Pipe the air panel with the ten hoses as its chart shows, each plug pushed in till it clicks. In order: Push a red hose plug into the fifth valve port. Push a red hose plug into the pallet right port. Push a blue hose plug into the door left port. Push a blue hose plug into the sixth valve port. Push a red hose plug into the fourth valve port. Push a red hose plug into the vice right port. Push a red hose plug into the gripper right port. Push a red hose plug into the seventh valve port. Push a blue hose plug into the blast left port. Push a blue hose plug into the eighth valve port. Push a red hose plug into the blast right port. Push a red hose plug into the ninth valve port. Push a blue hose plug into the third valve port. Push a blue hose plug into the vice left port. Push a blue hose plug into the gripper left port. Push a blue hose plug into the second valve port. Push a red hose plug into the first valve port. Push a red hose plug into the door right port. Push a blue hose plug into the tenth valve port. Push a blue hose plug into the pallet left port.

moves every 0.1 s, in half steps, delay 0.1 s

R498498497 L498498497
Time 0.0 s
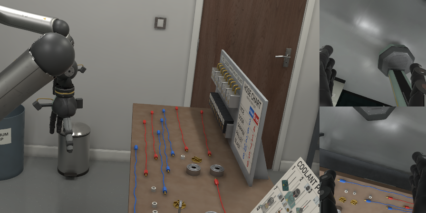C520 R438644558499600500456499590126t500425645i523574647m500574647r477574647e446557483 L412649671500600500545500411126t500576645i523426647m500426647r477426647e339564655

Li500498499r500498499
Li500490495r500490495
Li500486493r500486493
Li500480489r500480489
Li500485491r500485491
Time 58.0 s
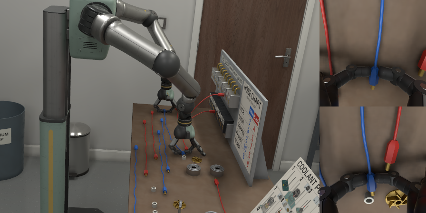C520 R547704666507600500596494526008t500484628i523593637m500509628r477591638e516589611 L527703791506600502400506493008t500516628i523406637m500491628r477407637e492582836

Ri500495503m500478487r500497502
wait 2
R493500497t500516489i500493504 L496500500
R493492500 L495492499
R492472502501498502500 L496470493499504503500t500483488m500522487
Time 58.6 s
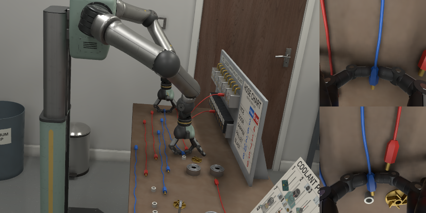C520 R546704666506600500596494526008t500484628i523591638m500509628r477590639e516588610 L528702791506600502400506493008t500516628i523407637m500491628r477408638e492582837

R489450504503492498500i500493504 L498446485498508501500
R485428506509482492500i500493504 L502422473497518495500
R479414508517472485500 L503406461495530491500i500502501e497450511
R476412507521466481500t500517488i500495502 L503398454495538491500
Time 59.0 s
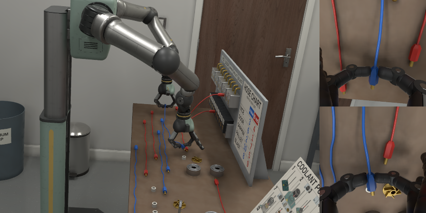C520 R544692667510599506593488535008t500484628i523583643m500509628r477585642e511581601 L528689786508600499400508503008t500516628i523412640m500491628r477412640e490574840

R476416507523460477500e439460425 L504398449494544490500
R476426507523458477500e431468427 L505406446492546491500i500503501m500522487
R476436510523460477500e427478436 L503418447492546491500
R476440510523460477500 L507422445493548488500i500504502
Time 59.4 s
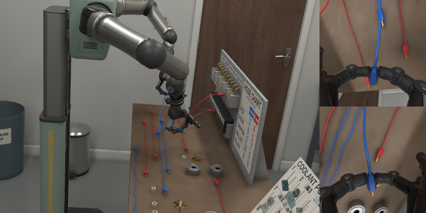C520 R540674669522594527575466557008t500484628i523579645m500509628r477585643e496574585 L529668775514599491408516535008t500516628i523415642m500491628r477412640e489564841

R477442509523460477500 L506426443492550486500i500505502
R477444509523460477500 L504428444491550489500
R477446509523460477500i500499501m500479488 L505428446491550489500i500504502m500522488
R484454512524460478500 L508430447493548488500
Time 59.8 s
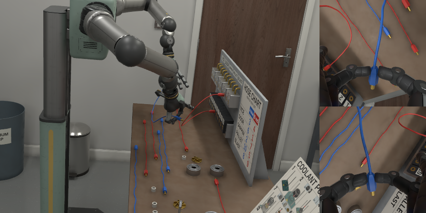C520 R535661672526583550547444568008t500484628i523579645m500509628r477585643e479571575 L530651762517596479429527565008t500516628i523420644m500491629r477412640e489558841

R497466518525462480500 L511432452493548488500e509468488
R527494530523468484500 L526446477498546492500
R553524543522472489500 L543464509505542497500
R573546552521476492500 L562484545515538502500
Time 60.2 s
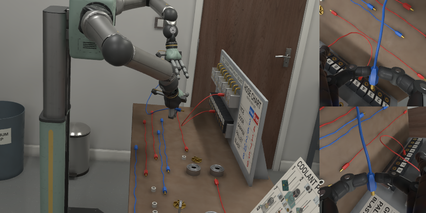C520 R538657677521569570520427565008t500484628i523578645m500509629r477585643e481574576 L535638754515594471459533585008t500516628i523422645m500491629r477412640e491552839

R582556556520478495500e596542564 L575498572524536505500
R584558559520478495500e597548577 L580502580526534505500
R583556558519478493500e589554587 L578504579526534505500
R580554552516482495500e576558592 L576510569521528504500
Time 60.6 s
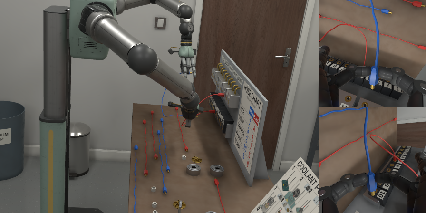C520 R556669690509556582506417555008t500484628i523578645m500509629r477585643e502584592 L552638770505599484483517597008t500516628i523422645m500491629r477412640e499547830

R580548548511488496500e567554597 L574518554517522501500t500483487i500501500m500521488
R575540544507494496500 L569532533513514502500
R563530544 L562542514
R540522560 L547542505
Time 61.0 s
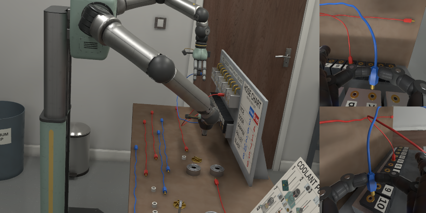C520 R574679701503549587499413549008t500484628i523578645m500509629r477585643e514595611 L568643780500600494497506600008t500516628i523423645m500491629r477412640e508549819

R516510574 L528532500
R501504583t500517487m500479489 L513518499501500497500
R495502589499500498500 L503506501
R495500589
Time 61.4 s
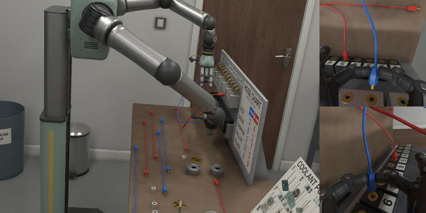C520 R577682717503549587499413549008t500484628i523578645m500510629r477585643e518599624 L575649780501600494497506600008t500516628i523423645m500491629r477412640e511552815

R494502587
R494504583
R494504576
R493504562m500478486e509508555 L496498498
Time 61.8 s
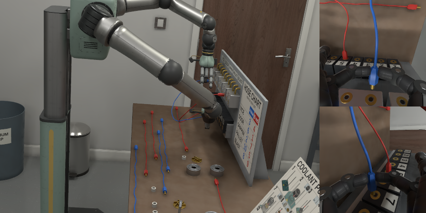C520 R577683737503549587499413549008t500485627i523578645m500510630r477585643e520603637 L575650780501600494497506600008t500516628i523423645m500491629r477412640e511552815

R492504545
R495502526
R494502510
R497500502
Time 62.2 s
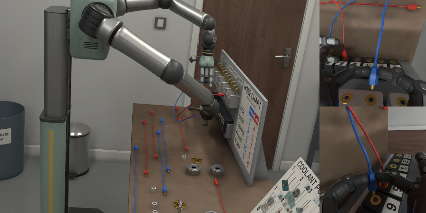C520 R576684746503549587499413549008t500485627i523578645m500510630r477585643e521603642 L574650780501600494497506600008t500516628i523423645m500491629r477412640e511552816

Lt500483486m500521489
hold
hold
hold
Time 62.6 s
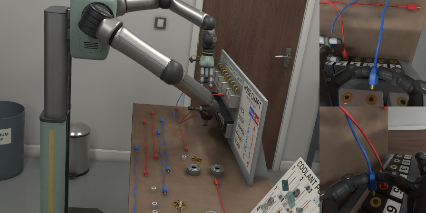C520 R576684746504549587499413549008t500485627i523578645m500510630r477585642e521603642 L574650780501600494497506600008t500515627i523423645m500490630r477412640e511552816

Lm500523485
R496496498
Lt500485489m500525482
R498496497
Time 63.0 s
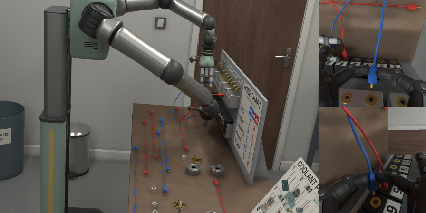C520 R576684746504549587499413549008t500485627i523578645m500510630r477585642e521603642 L574650780501600494497506600008t500514626i523423645m500489632r477412640e511552816

hold
hold
hold
hold
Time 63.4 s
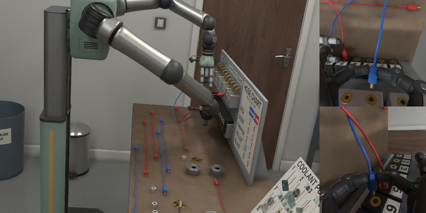C520 R576684746504549587499413549008t500485627i523578645m500510630r477585642e521603642 L574650780501600494497506600008t500514626i523423645m500489632r477412640e511552816

R499498498 L499496498502500499500
R510498501501504497500 L504486500501498495500e499490498
R518496503501506497500 L509476499501498490500t500485490m500525481e495482503
R517496501501504497500 L512480500500498493500e501494497
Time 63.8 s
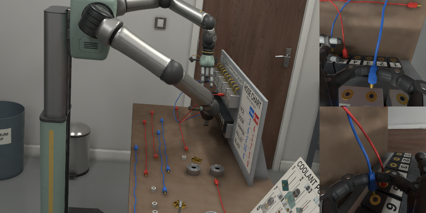C520 R578684746506549587499413549008t500485627i523578645m500510630r477585642e521604643 L576647780505600495497505600008t500514626i523423645m500489632r477412640e510550816

R514496501 L513494502501498497500e507504489
R513500502 L512504500
R510502506 L511506498
R509502507 L508506498
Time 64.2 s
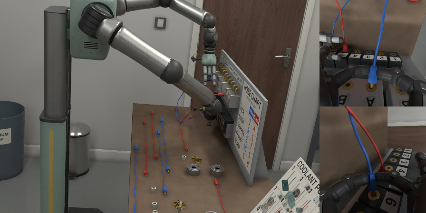C520 R582684747507548587499413549008t500485627i523578645m500510630r477585642e521604647 L579647780506600495496505600008t500514626i523423645m500489632r477412640e511550814

R508500505 L506504499
R507498500 L504500500
R509496495 L505496497t500486490m500525480
R513494490499502498500 L508494493501506497500
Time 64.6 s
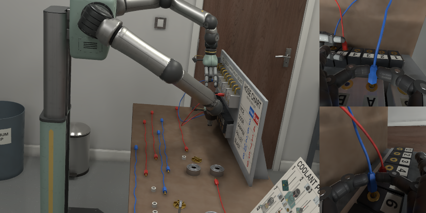C520 R582685748507548587499413549008t500485627i523578645m500510630r477586642e521605649 L580648780506600495496505600008t500515626i523423645m500489632r477412640e512551813

R518492487501506497500 L508492490500510496500
L507492489
R514494492499502498500
hold
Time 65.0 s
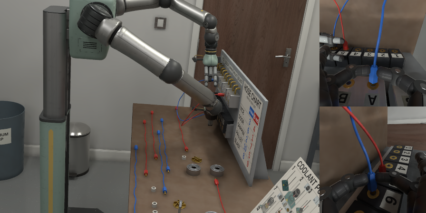C520 R583684747509549587499413549008t500485627i523578645m500510630r477586642e521605648 L581647780508600495499505600008t500515627i523423645m500490631r477412640e512551813

hold
hold
hold
L513492487500510493500
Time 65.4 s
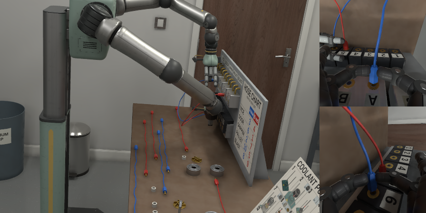C520 R583684747509549587499413549008t500485627i523578645m500510630r477586642e521604648 L581647780508600495499505600008t500515627i523423645m500490631r477412640e512551813

L519490484500516488500
L520490486501512490500
L519492489
L521492488m500522483
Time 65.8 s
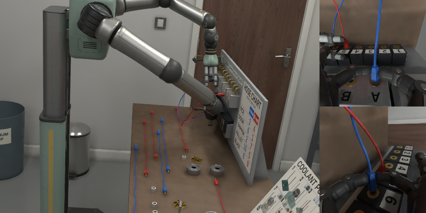C520 R583684747509549587499413549008t500485627i523578645m500510630r477586642e521604648 L582647780512599495506504600008t500516628i523423645m500491630r477412640e512550813

R514496492 L521494488
L522492489t500484490m500523481
L522490489
L517492490
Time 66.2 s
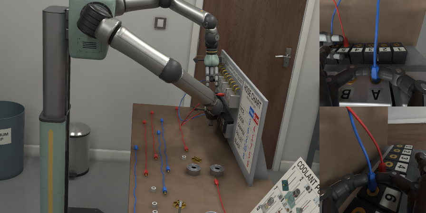C520 R584684747509549587499413549008t500485627i523578645m500510630r477586642e521604648 L584647780512599496506504600008t500517628i523423645m500491629r477412640e512551812

L516488488
hold
hold
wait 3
R501498495
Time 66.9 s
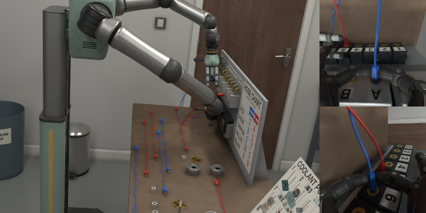C520 R584684747509549587499413549008t500485627i523578645m500510630r477586642e521604648 L584647780512599496506504600008t500517628i523423645m500492629r477412640e513551812

R495498496
R485500498
R473500498
R466500497501496502500
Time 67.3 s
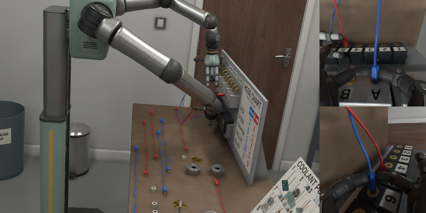C520 R581684747509549587499413549008t500485627i523578645m500510630r477586642e521604644 L584647780512599496506504600008t500517628i523423645m500492629r477412640e512551812

R473500498501496502500
R485502498
R493500497501498502500
hold
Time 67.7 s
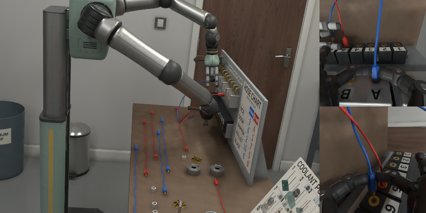C520 R577684747507549587499413549008t500485627i523578645m500510630r477586642e521604642 L584647780512599496506504600008t500517628i523423645m500492629r477412640e512551812

hold
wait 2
R501500497
R502500496
hold
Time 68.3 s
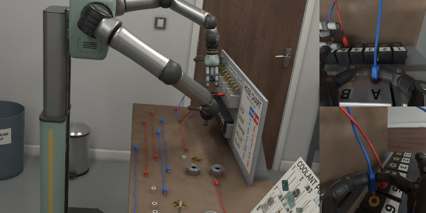C520 R577684747507549587499413549008t500485627i523578645m500510630r477586642e521604643 L584647780512599496506504600008t500517628i523423645m500492629r477412640e512551812

R501500497
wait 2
R506498494
R514498492
R518498494
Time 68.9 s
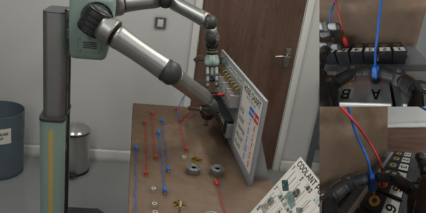C520 R578684746507548587499413549008t500485627i523578645m500510630r477586642e521604644 L584647780512599496506504600008t500517628i523423645m500492629r477412640e512551812

R517498497
R514500501
R512502504
R509504504
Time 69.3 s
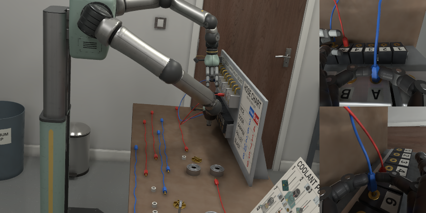C520 R581684747506548587499413549008t500485627i523578645m500510630r477586642e521605648 L584647780512599496506504600008t500517628i523423645m500492629r477412640e512551812

R509504504
R511500498
R512496493
R516494488499502498500
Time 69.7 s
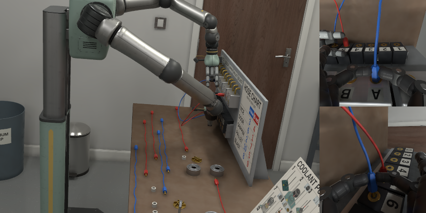C520 R582685748506548587499413549008t500485627i523578645m500510630r477586642e521605650 L584647780512599495506504600008t500517628i523423645m500492629r477412640e512551812

R520492486500504496500
R518494487501504497500
hold
R515496491
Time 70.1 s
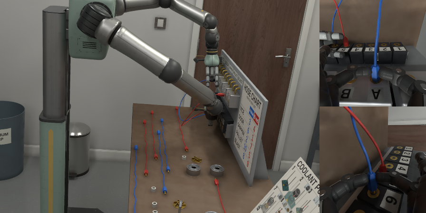C520 R583684747508548587499413549008t500485627i523578645m500510630r477586642e521605649 L584647780512599495506504600008t500517628i523423645m500492629r477412640e513551812

hold
hold
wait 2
R514496492501506497500
R520496490500508496500
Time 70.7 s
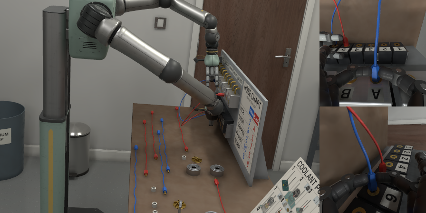C520 R584684747509549587499413549008t500485627i523578645m500510630r477586642e521605648 L584647780512599495506504600008t500517628i523423645m500492629r477412640e513551812

R525496492
R530496492501504497500
R533496492t500514492m500475482
R535496493
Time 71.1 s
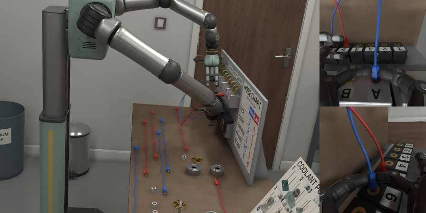C520 R584684747511548587499413549008t500485626i523578645m500510630r477586642e521606649 L584647780512599495506504600008t500517629i523423645m500492629r477412640e513551812

R536494490
hold
R535494488
R535494488
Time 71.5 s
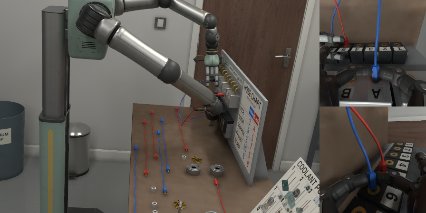C520 R585684747511548587499413549007t500485626i523578645m500510629r477586642e521606650 L584647779512599495506504600008t500517629i523423645m500492629r477412640e513551812

R535494488
hold
hold
R532492488
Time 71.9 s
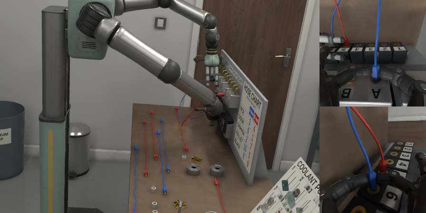C520 R585684747512548587499413549007t500485626i523578645m500510629r477586642e521606650 L584647779512599495506504600008t500517629i523423645m500492629r477412640e513551812

R531492486
R530492484501504497500
hold
R525492487499502498500
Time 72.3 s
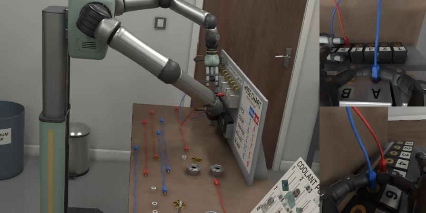C520 R586684747514548587499413548007t500485626i523578645m500510630r477586642e521606649 L584647780512599495506504600008t500517629i523423645m500492629r477412640e513551812

hold
R524492490
R525494492
hold
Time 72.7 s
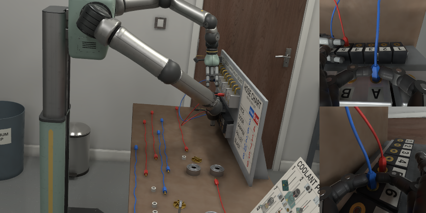C520 R586684747515548586499413549007t500485626i523578645m500510630r477586642e520606648 L584647779512599495506504600008t500517629i523423645m500492629r477412640e513551812

R525496492
hold
R526498489
hold
R525496487
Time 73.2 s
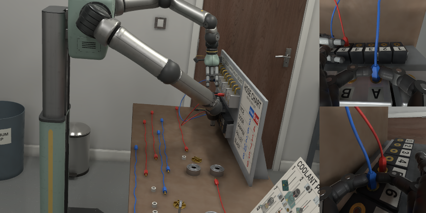C520 R586684747515548586499413549007t500485626i523578645m500510630r477586642e520606649 L584647779512599495506504600008t500517629i523423645m500492629r477412640e513551812

hold
R526496489
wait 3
R523496488 L513492490
R519496489 L511494491
R511496491 L505494492
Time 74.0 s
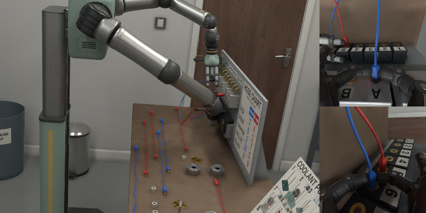C520 R586684747515548586499413549007t500485626i523578645m500510630r477586642e520606648 L584647780512599495506504600008t500517629i523423645m500492629r477412640e513551812

R504498491t500511494m500481487 L499496494t500487492m500518488
R499498491t500504498m500492496r500501500 L497496495t500495498m500507497
R499498491t500499500m500499500 L496496493t500501500m500501500
R499496491m500499500 L496494493m500499500
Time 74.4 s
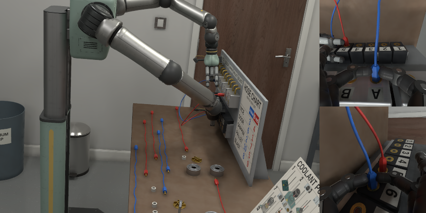C520 R586684746515548586499413549009t500485627i523578645m500512630r477586642e521606646 L584647779513599495507504600008t500518629i523423645m500492629r477412640e512550814

R498496489t500499500m500499500 L495492496t500501500
R496492481t500499499m500499499 L491478496m500498500
R490484468t500499500i500502499m500499499r500501500 L481462495t500501499
R479478445t500495500i500503499m500503498e500480442 L459448497t500503499i500494497m500494500r500497498
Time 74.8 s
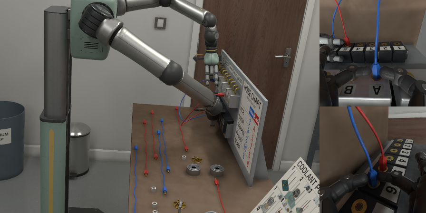C520 R586683743515548586499413549012t500483626i523578645m500513631r477587641e521604641 L582643779513599495507504600011t500520629i523423645m500491629r477412640e510548816

R467476429t500493501i500514492m500509498r500508494e493476422 L441444498500498500500t500506500i500486493m500489501r500492494
R459476415t500494502i500514492m500508500r500506496e483478410 L435450504498490501500t500504500i500486492e468470536
R453478409t500497502i500513491r500512491e475478408 L438466509499478503500t500501500i500487492r500493495
R453482405501500502500i500512491e469476409 L452486517498464504500i500487491r500492493
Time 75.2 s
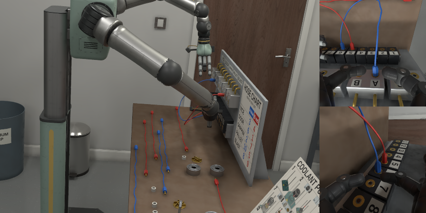C520 R578678726515549586498413549025t500478628i523592638m500520630r477593637e517599621 L569633780513599496499505600025t500524629i523409638m500481630r477404635e502542825

R455480408499502503500i500510492r500506495 L465502523498452504500
R459474424495510508500r500504496 L471510526498446504500i500493494m500499500r500495496
R465468437489520513500i500504497r500504496 L474512527498442504500
R467462452485530521500r500507494 L472512528498442504500
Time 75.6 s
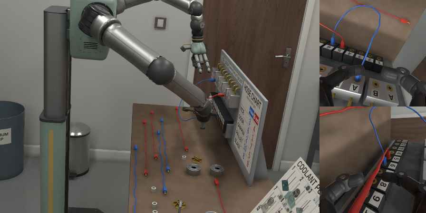C520 R570673709519554582508416553026t500477628i523601630m500521630r477597634e509592603 L563635786512599499460506591026t500523628i523399630m500479631r477397629e497544831

R467458457482538525500i500501499 L470510525497444502500
R467452452480544526500 L468506521497444502500e487498513
R465448449482544525500r500502498 L466506518498444504500e491488505
R466446443484544524500r500502498 L468504517499442503500e492500507
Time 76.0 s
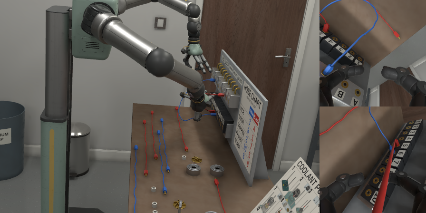C520 R566665706529573562543433560026t500477629i523602629m500521630r477600631e508583598 L558638794509600500425507565026t500523629i523398629m500479631r477397629e494545835

R468448438486544523500r500503497e499456487 L467510515499444503500e493514511
R491494489502500499500r500504496e508500509 L491492489502500499500 B500500500
R497502490510490494500e497514499 L501482474
R493488472517502497500e479516477
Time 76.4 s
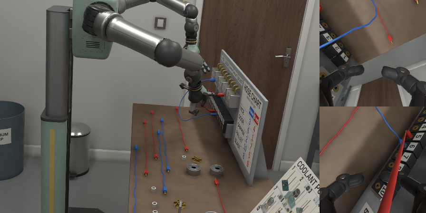C520 R564664706528583548553445564026t500477629i523602629m500521630r477602629e513579603 L555638795509600501418507556026t500523629i523398629m500479631r477398629e493545835

Re484508481
hold
hold
R492486484r500501499
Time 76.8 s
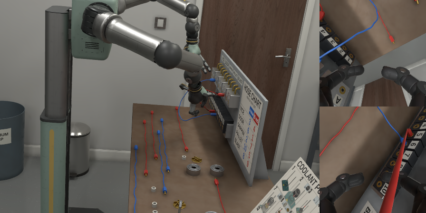C520 R564664706529583547554445564026t500477629i523602629m500521630r477603629e514579604 L556639795509600501418507556026t500523629i523398629m500479631r477398629e493545836

R493488481
hold
R495490480r500501499
R495492480511502498500
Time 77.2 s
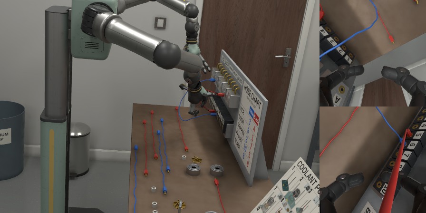C520 R564664706529583548554445563026t500477629i523602629m500521630r477604628e514579604 L556638795509600501418507556026t500523629i523398629m500479631r477398629e493545836

R494500474507510500500
R496514465502516503500r500499501
R498524457500522507500r500497503
R500532449496530509500
